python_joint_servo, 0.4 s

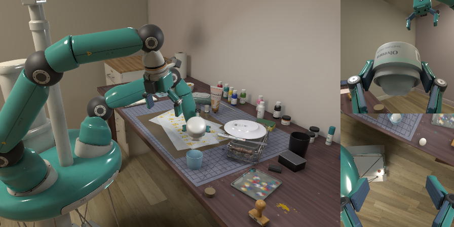R joints -42 42 54 -4 88 -47, 458 121 1111, 0 25 -97, 100 0 0, 95. L joints 49 50 98 75 113 21, 455 332 958, 40 -76 51, -88 -47 -1, 74. Torso joints 478. Camera 910 -496 1443, -52 75 -41, 82 57 -1
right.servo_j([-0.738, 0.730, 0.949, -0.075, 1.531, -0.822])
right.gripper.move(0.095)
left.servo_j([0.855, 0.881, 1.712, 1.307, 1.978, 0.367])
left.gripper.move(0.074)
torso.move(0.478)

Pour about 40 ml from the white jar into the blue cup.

left.servo_j([0.857, 0.876, 1.718, 1.308, 1.974, 0.375])
left.gripper.move(0.065)
